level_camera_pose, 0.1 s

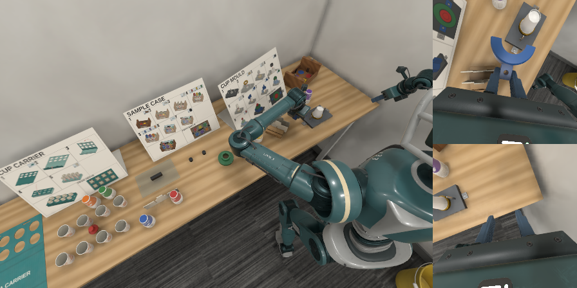R 755 793 705, -14 91 40, 94 -1 34, 45. L 336 796 633, 30 91 29, 70 0 -71, 22. Base. Camera 936, -7 85 52, 100 8 0
R689698426486591540594499534045 L584699408530591529570500429022 B500500500

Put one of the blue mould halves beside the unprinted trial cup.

R689698426486591540594500534045 L596699414534591526561500421000
